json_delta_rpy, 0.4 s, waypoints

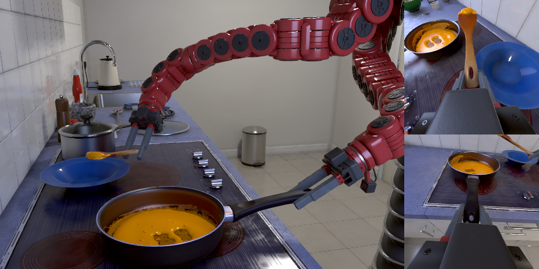R 130 529 978, 62 58 -53, 68 -73 0, 33. L 571 545 1001, -25 75 -61, 95 32 0, 29. Camera -95 1245 1315, 52 -81 -26, -84 -54 0

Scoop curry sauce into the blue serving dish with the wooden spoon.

{"right": {"position": {"x": 0.3, "y": 0.1, "z": -0.2}, "rotation": {"roll": 0.0, "pitch": 0.0, "yaw": -0.1}, "grip": 0.35}, "left": {"position": {"x": 77.2, "y": -77.3, "z": 0.3}, "rotation": {"roll": -1.5, "pitch": -0.9, "yaw": -11.4}, "grip": 0.00}}
